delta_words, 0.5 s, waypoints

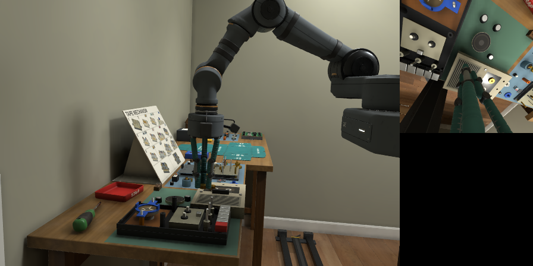R 17 266 921, -1 100 0, -86 -1 50, 20. Base. Camera 350, 0 13 99, 100 -3 0

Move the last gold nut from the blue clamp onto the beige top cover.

R right 86 down 20 away 92 cw 42 close 10 B500500500
